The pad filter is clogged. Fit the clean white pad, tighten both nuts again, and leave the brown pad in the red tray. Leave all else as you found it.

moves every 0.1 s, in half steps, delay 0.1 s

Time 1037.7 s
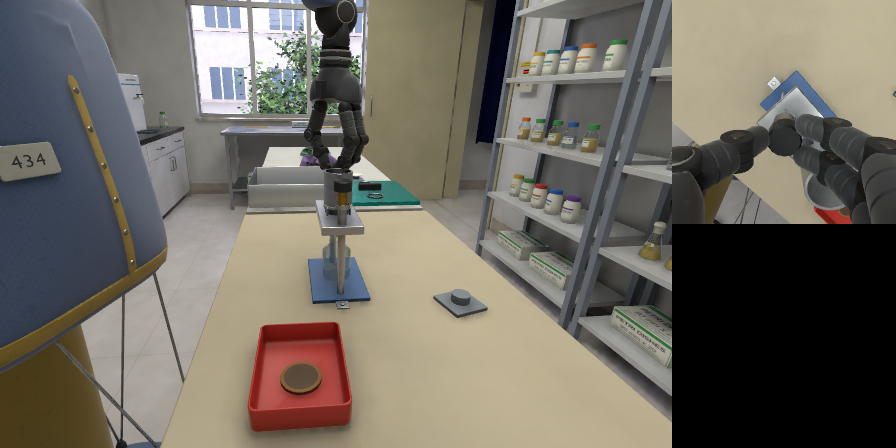C520 R500534428500600500564500423020t500477676i515519677m485519677e460392335

R500496500500602500500
R499496499499602499500
R499496499499602499500
R499496499500602500500e536530481
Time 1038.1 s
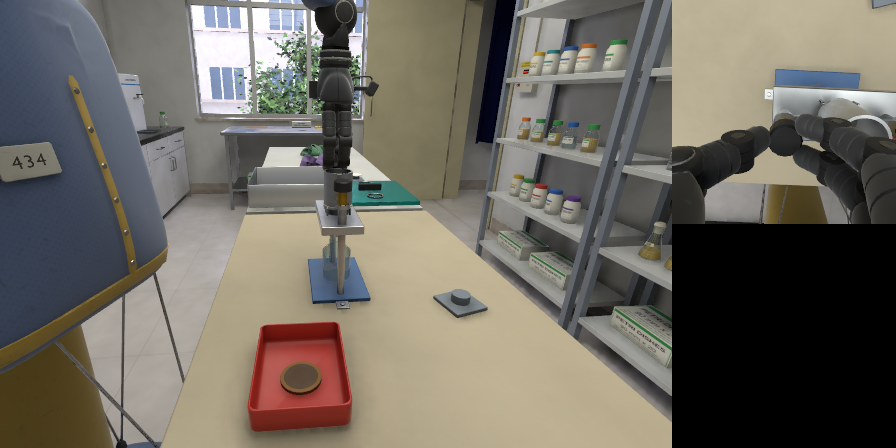C520 R501534428500600500491500400020t500477676i515519677m485520677e469398330

R499496499500600500500
R497496500500600500500
R497494500500598500500
R497494500499596499500e527528489
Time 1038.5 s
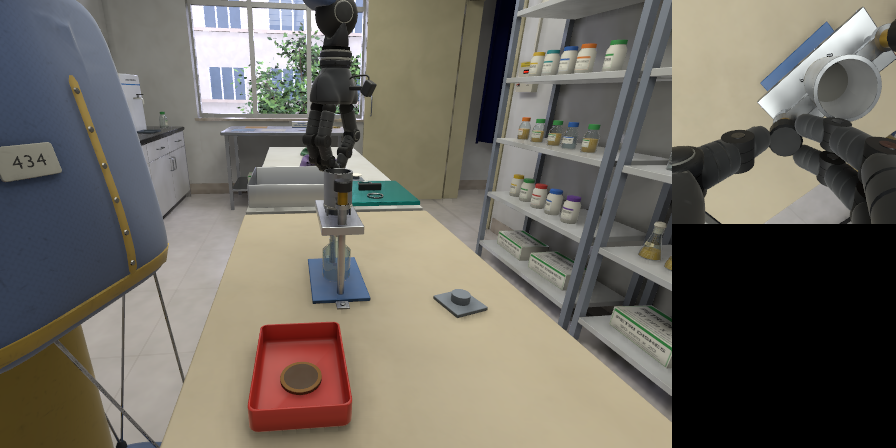C520 R501534428500600500424500435020t500477676i515519677m485520677e477406326

R497494500499598499500
R499494501500598500500e527530489
R499496501500596500500
R499494501500592500500
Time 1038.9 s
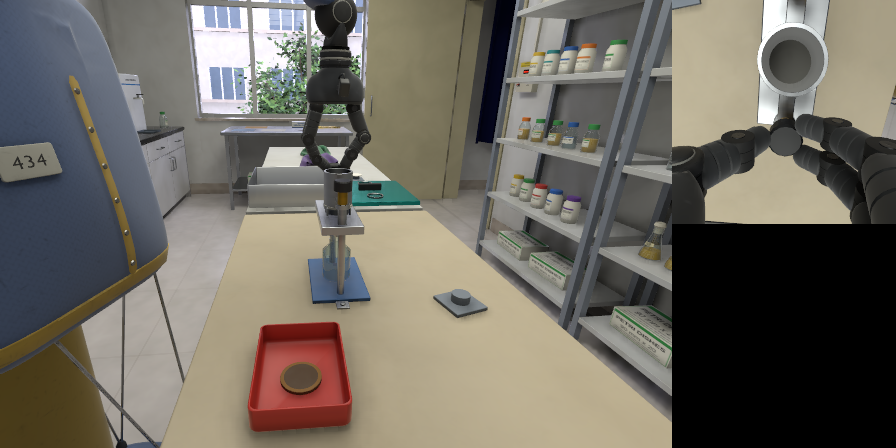C520 R501534428500600500400500503020t500477676i515519677m485520677e483412324

R497494503500588500500e513514496
R497494503500588500500
R497494503500592500500e516520497
R500494503500596500500
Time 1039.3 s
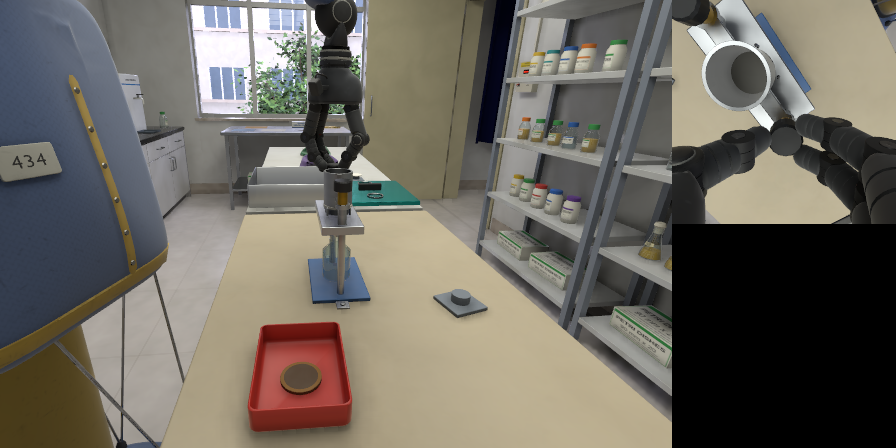C520 R500534428500600500425500566020t500477676i515519677m485520677e486417322

R498494504500598500500
R500494503500598500500t500523490i500483494e522530494
R500494503500596500500
R501494504499596499500
